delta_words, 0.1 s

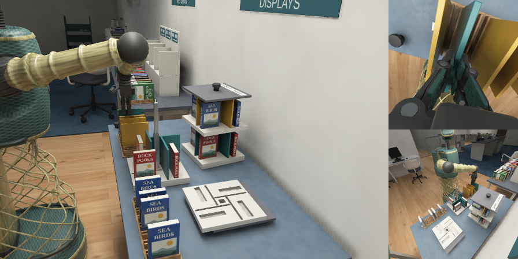R -354 559 1548, 0 100 0, 31 0 -95, 8. Base. Camera 725, 1 39 92, 100 -4 0

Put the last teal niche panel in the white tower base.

R up 42 near 2 tipaway 0 close 8 B500500500
